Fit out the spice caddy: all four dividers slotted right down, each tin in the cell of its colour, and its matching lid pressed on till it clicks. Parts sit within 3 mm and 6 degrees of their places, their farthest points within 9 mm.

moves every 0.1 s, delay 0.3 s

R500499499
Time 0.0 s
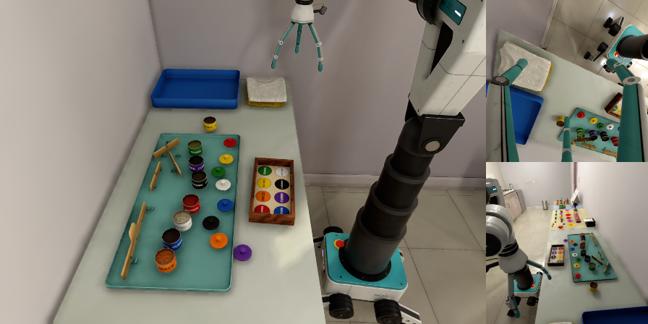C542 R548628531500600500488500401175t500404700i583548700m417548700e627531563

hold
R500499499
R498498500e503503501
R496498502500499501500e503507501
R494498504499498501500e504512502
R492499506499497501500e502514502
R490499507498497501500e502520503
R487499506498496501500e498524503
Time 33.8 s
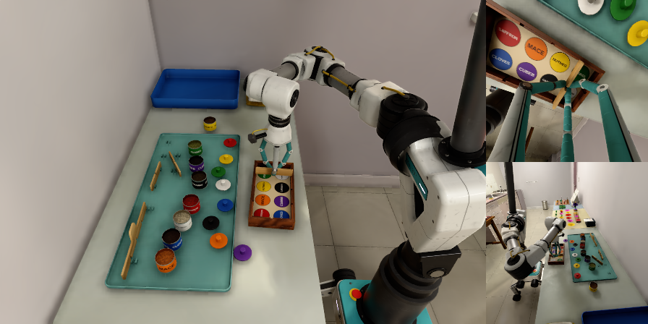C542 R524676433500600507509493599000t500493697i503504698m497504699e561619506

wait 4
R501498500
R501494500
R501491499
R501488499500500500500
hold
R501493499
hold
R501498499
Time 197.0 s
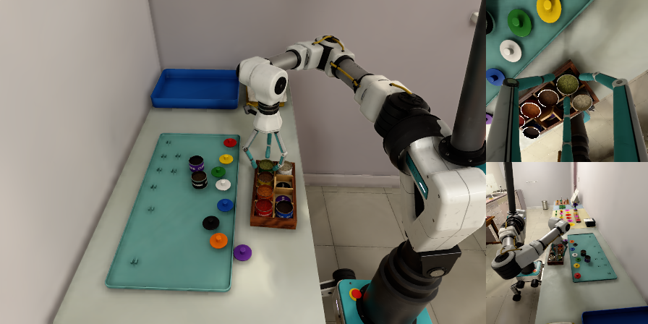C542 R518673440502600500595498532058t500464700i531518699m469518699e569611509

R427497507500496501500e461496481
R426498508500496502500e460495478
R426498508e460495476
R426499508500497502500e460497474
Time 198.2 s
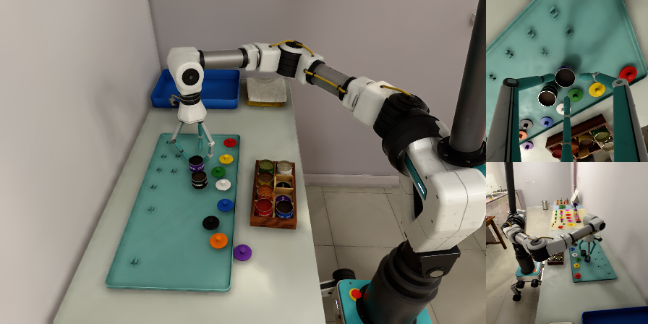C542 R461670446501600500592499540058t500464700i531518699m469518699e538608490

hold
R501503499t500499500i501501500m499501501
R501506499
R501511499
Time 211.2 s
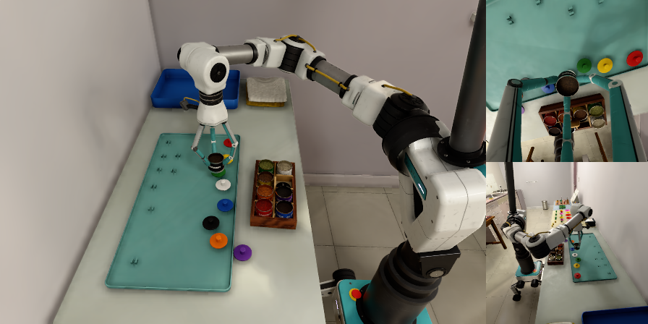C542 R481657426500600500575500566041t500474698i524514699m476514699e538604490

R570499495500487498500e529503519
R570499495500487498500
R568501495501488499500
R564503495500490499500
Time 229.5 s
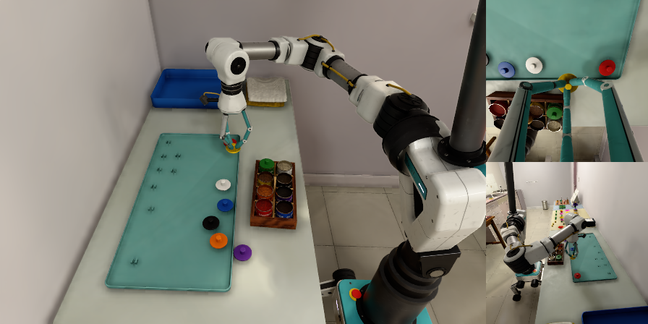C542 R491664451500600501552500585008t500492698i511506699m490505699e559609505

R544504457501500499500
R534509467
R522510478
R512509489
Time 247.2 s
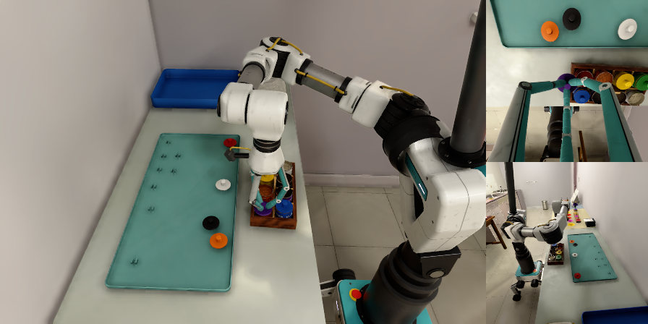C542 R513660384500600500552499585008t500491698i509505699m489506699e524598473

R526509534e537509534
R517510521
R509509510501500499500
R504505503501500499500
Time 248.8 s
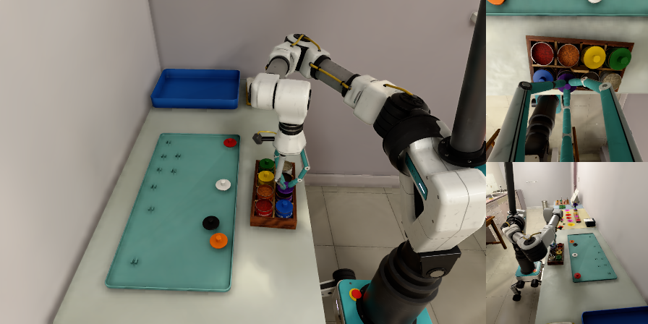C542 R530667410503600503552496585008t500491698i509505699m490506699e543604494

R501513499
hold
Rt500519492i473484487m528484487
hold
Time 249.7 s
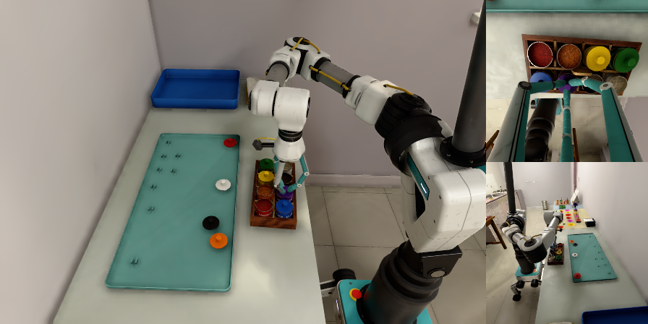C542 R530672409503600503552496585008t500491697i509505698m490506698e542607494

Rt500498500i501501500m499501500
Rt500498499i501501499m499501499
R501496499t500498500i502501500m499501500
Rt500492501i506503500m495503500
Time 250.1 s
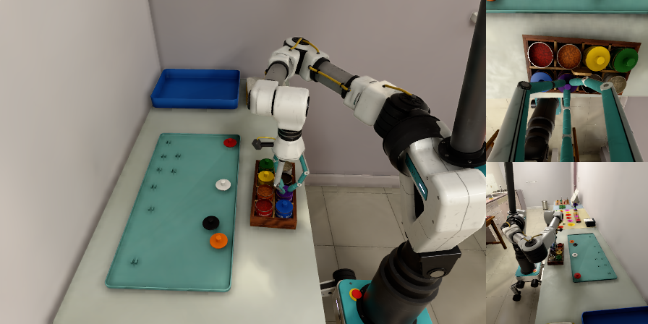C542 R530671409503600503552496585011t500490698i511506699m488507699e542607494

R501498499t500492502i506503501m495503501
Rt500493501i505503500m495503500
R501498499i503502500m498501500
R500493499
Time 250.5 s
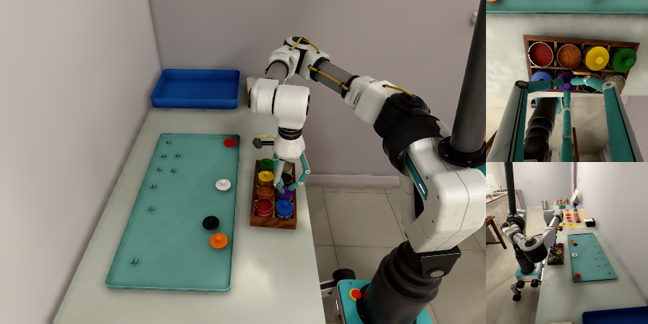C542 R530670409503600502552496585021t500483698i515509699m485509699e542607494

R497487500
R486482504
R473480509e507494505
R457483515499500501500e509497506
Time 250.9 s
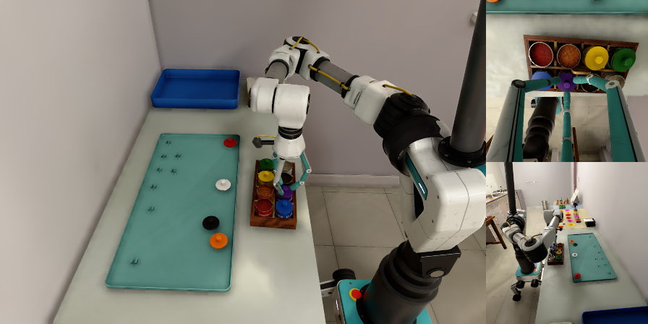C542 R530669410503600502552496585030t500479699i519511699m482511699e542606494

R446488520e508499506
R439493523499500502500
R436497524t500499500
R435500524499500502500
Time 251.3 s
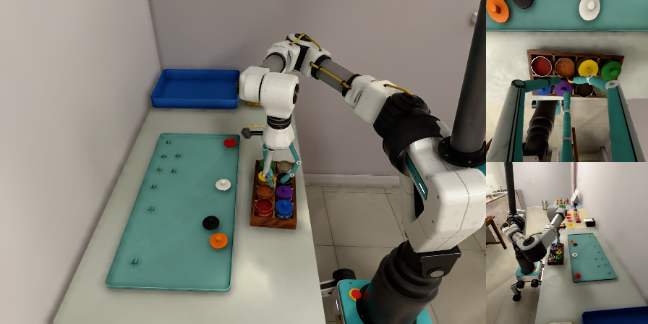C542 R521664413503600502552497585030t500479699i519511699m482511699e543604495

R437505523
R442515521499500502500
R451525518
R466531512e496511498
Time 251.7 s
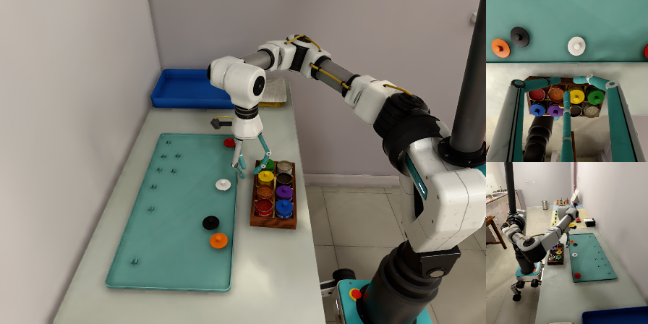C542 R500663420502600500552499585031t500478699i519511699m482511699e544605495

R480531507
R492523502
R498514500
R500506500
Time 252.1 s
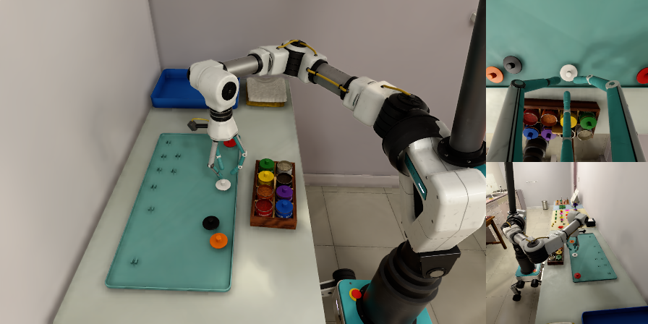C542 R486670425501600499552500585031t500478699i519511699m482511699e541609493

hold
R501500499
hold
hold
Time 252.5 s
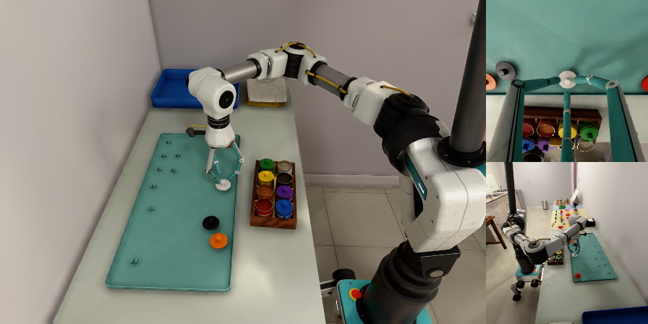C542 R483676426501600500552500585031t500478699i519511699m482511699e541610493

R501502499t500502500i499499500m501499500
R501506499i496498499m504498499
R501511499t500509497i488493496m513493496
R501513499t500501500i499500500m501500500
R501513499t500507498i492496498m508495498
R501510499501500501500t500496502i506503503m493504503
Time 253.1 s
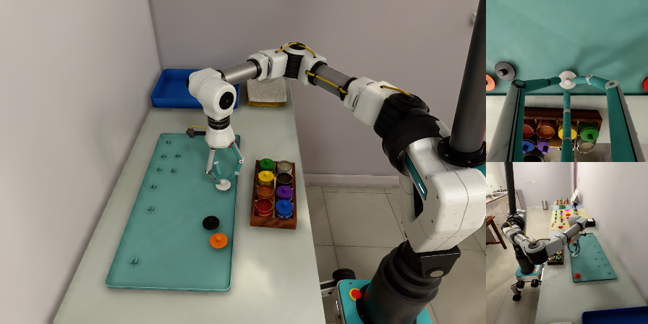C542 R483677426500600500552500585028t500479699i518510699m483510699e541611494

hold
Ri507503502m493504502
R501500499i502501501
Rm499500500
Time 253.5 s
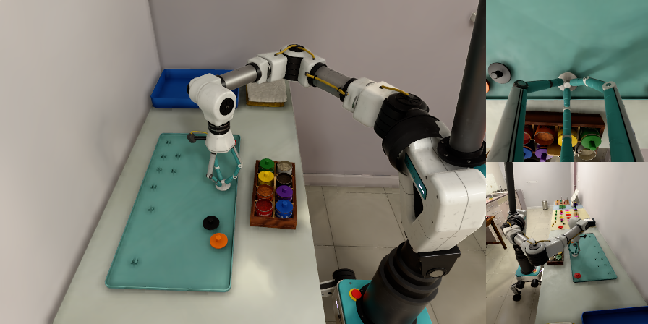C542 R483681426500600500552500585014t500485698i512507697m489506698e541612494

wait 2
R500499498t500504501i495497500m505498500
Rt500504501
Rt500505500i494497500m505498500
Rt500507500i494497500m505497500
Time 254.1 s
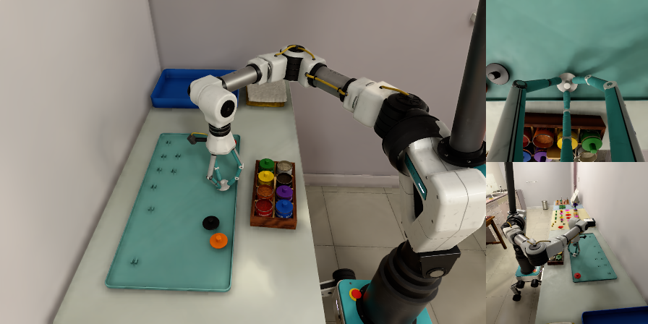C542 R483682426500600500552500585027t500480699i517510700m482510700e541613494

Ri494497500m505497500
Rt500506500i494497500m501499500
Rt500505498i492496497m507496497
Rt500513494i482490491m518490492
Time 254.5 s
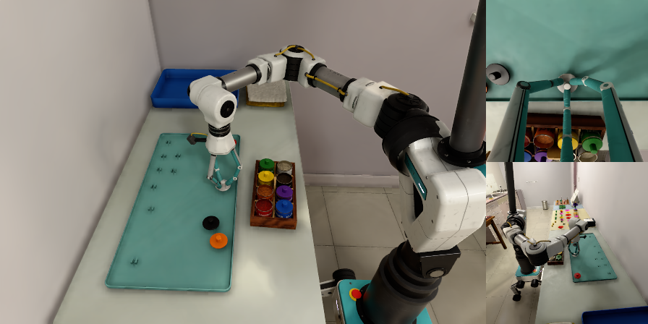C542 R483682426500600500552500585014t500487700i511506700m488507700e541613493

Rt500520490i474484485m528484486
Rt500522490i472484485m529483485
hold
R501498499t500520492m529484486
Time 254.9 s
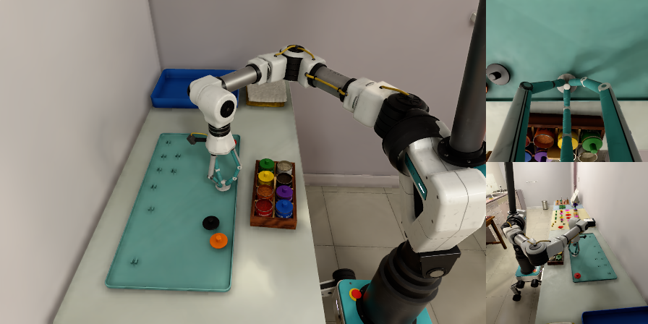C542 R483682426500600500552500585010t500490700i509505700m489507700e541613493

R501492499m528484486
R502484499
R506469500
R514457502
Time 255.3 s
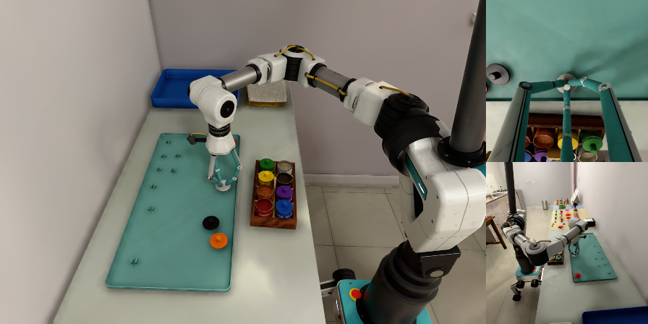C542 R483682426500600500552500585008t500491698i508504699m489506699e541613493

R528450505
R542451509501500499500e524484516
R556461512e533488521
R564472515i472486486e540494524
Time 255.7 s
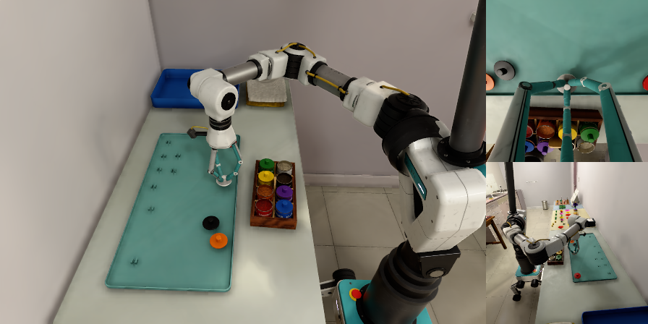C542 R484675426500600500552500585008t500491698i508504699m489506699e541610494

R570485516501500498500e546500526
R572493516e551504527
R572498515501500498500
R569502515
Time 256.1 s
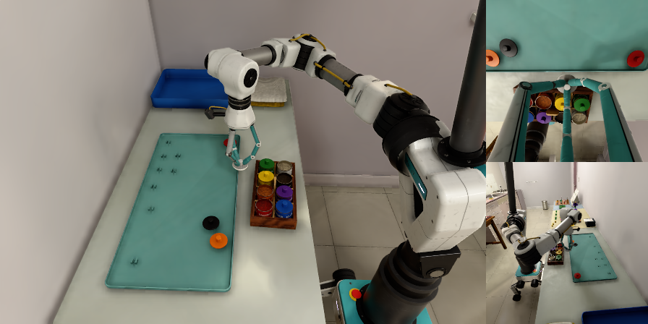C542 R500662430500600501552499585008t500491698i508504699m489506699e551606500

R556507512
R541510508501500499500
R524510504
R512508501
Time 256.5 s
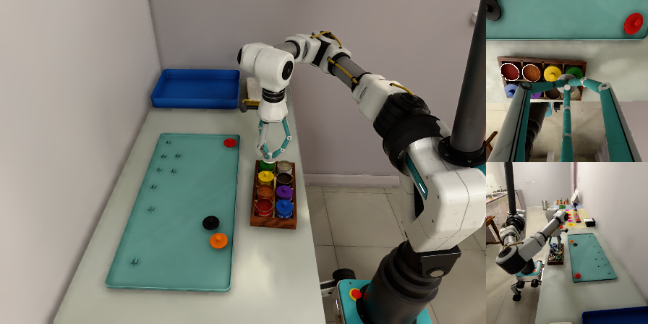C542 R522660436500600502552498585008t500491698i508505699m489506699e567607508

hold
R502501499500500499500t500519493i471487486m529484486
hold
hold
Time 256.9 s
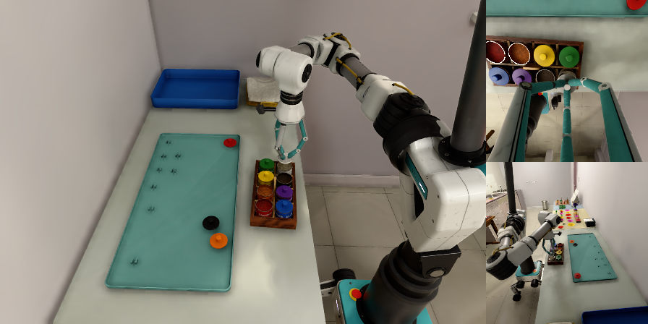C542 R532663438501600502552497585008t500491698i508505699m489506699e575609511

R500504499499500499500
R500509500499500498500
R500515500
R501518500
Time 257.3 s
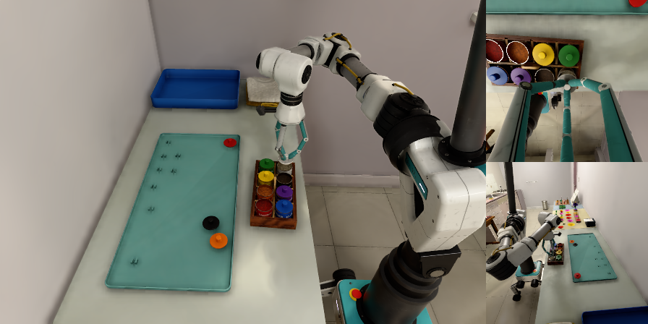C542 R533664438502600502552497585008t500491698i508505699m489506699e575609511

R501518499
R501516499
R501514499
R501512499
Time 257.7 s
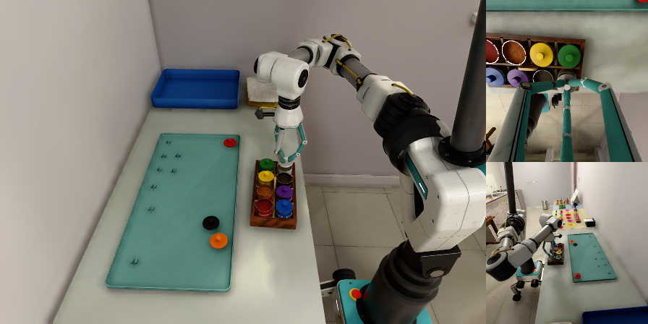C542 R533668439504600501552497585008t500491698i508505699m489506699e576611511

R501512499t500521492i473484487m528484487
hold
R500512500499500499500
hold
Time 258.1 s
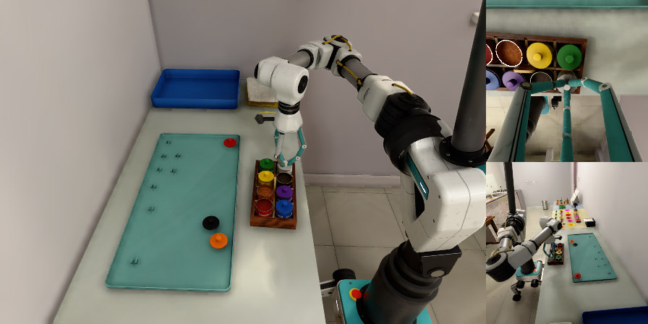C542 R533672439503600502552497585008t500491698i508505699m489507699e577612512

hold
hold
R501502499t500510497i486491495m515491495
R501494499t500499500i500500501m500500501
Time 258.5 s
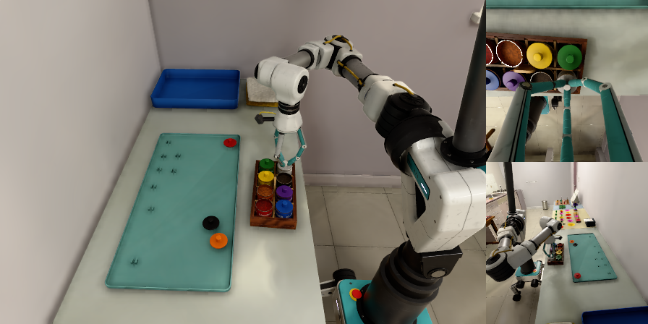C542 R533672439503600501552497585008t500491698i508506698m489507699e577612512

R501492499i501501500m499501500
Rt500499500i501501500m499501500
Rt500499499i501501499m499501499
Rt500498500i502501500m498501500
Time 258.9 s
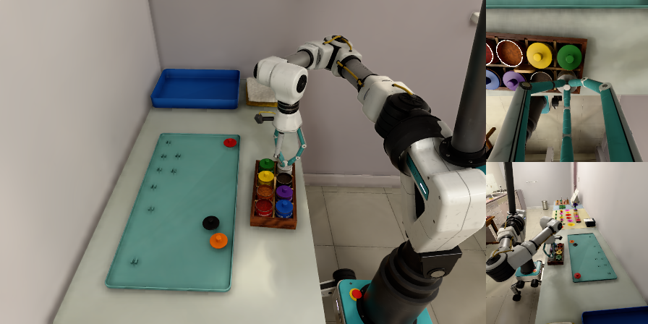C542 R533671439504600501552497585009t500490699i508505699m488507699e577612512

Rt500491500i508504500m494503500
Rt500491501
Rt500493501i506503500m497502500
R501498499m499500500
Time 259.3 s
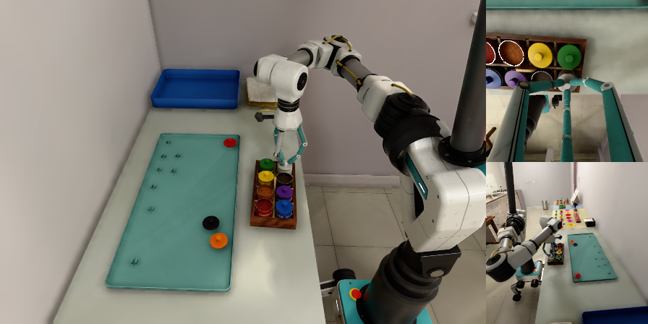C542 R533670439504600501552497585016t500488698i511507699m486509699e577612512

R499493500
R496488504t500499500
R485483513500501500500
R474481524500503501500
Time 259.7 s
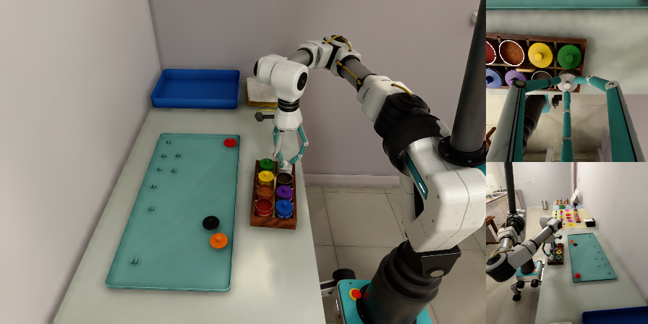C542 R533670439504600501552497585030t500479699i518511699m481511700e577611512

R463483534500504501500
R456487541501505501500e505498502
R452492545501506501500e502498501
R450495547501506502500e499498500
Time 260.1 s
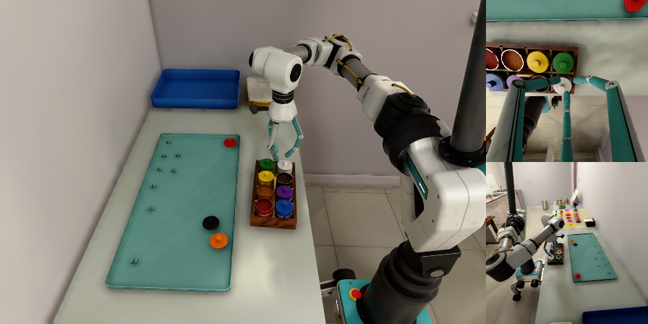C542 R527665443504600500554498584031t500478699i518511699m481511700e577611512

R450497547500506502500
R450498547500506502500
R450501547501507502500
R452506546501506502500
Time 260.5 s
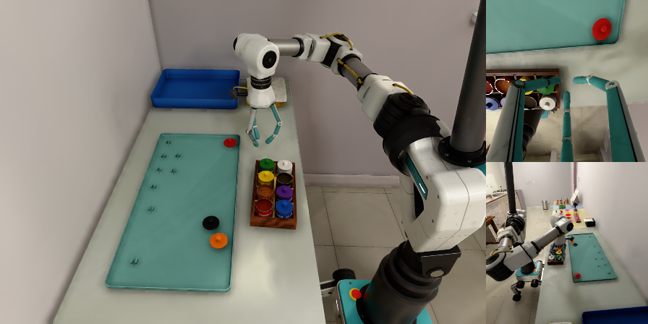C542 R512663458503600500559498581031t500478699i518511699m481511700e577610512

R456516541501505502500
R463527535501504502500
R475532523
R486531513
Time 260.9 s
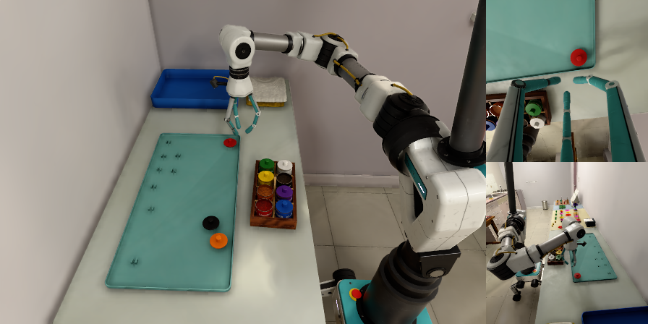C542 R495664473502600499564499577031t500478699i518511699m481511700e573610511

R494522505
R498514501
R500506500
hold
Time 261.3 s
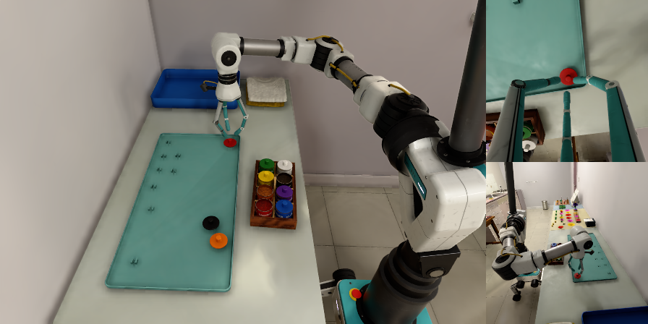C542 R487673480501600500566499575031t500478699i518511699m481511700e570612510

hold
hold
R501502499t500502500i499499500m502499500
R502506499t500505499i494496499m507496498
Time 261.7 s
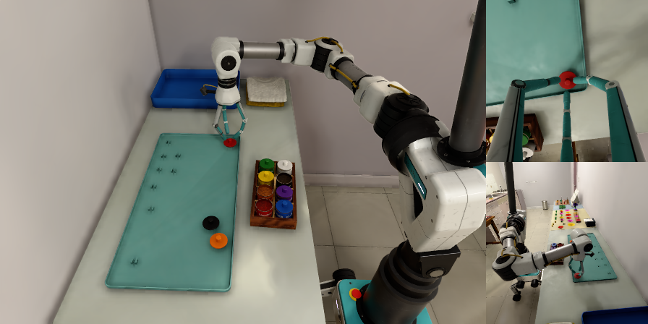C542 R486676481500600500566500575031t500478699i518511699m481511700e570613510

R502511499t500502500i499499500m502499500
R502513499t500505499i494496498m507496498
R501512499t500498501i502501501m497502501
R501509499
R501506499
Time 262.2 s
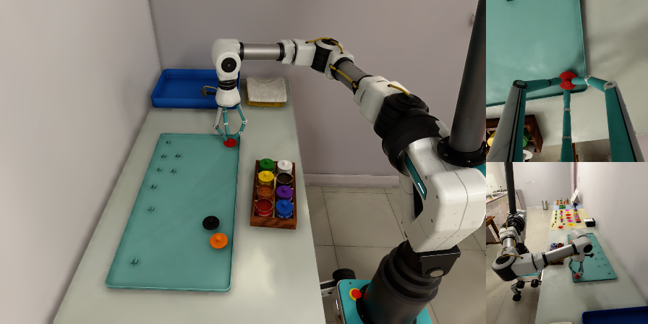C542 R486678481500600500566500575022t500482699i515509699m485508699e570613510

hold
hold
hold
hold
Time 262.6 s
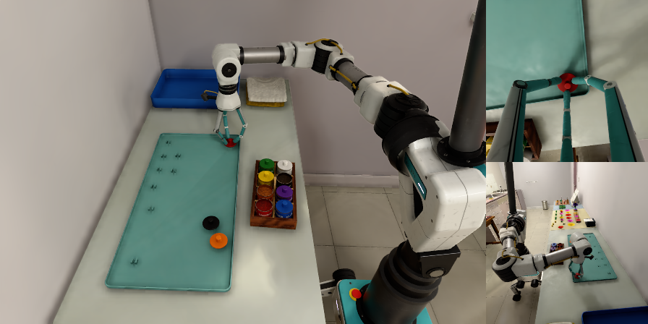C542 R486682481500600500566499575026t500480700i516509700m483510699e571614510

Rt500506500i496497500m504498500
hold
Rt500501500i495497500m504498500
Rt500497500i495498500m504498500
Ri495498500m504498500
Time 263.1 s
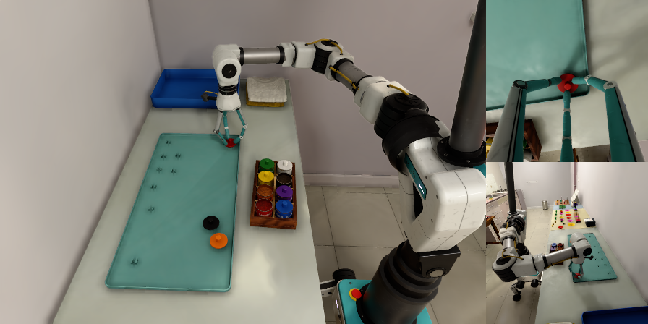C542 R486682481500600500566500575025t500481700i516509700m483510699e571614510

Rt500505498i495498498m504498498
Rt500514496i486492494m514492494
Rt500521492i476487488m524487488
Rt500519493i473487487m527486487
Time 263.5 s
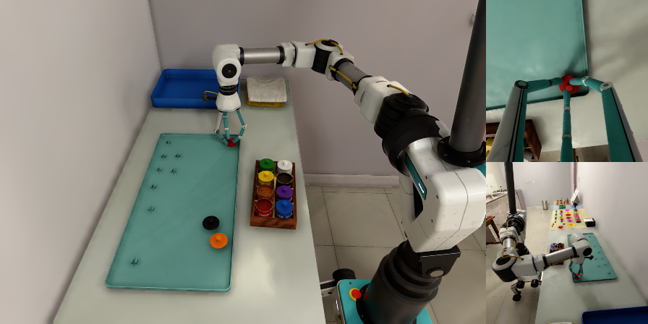C542 R486682481500600500566500575018t500482700i512506700m487507700e571614510

Rt500514495
R501495499t500512495i474491488m527488488
R501489499m527487488
R502476495t500510496i475494490e498492499
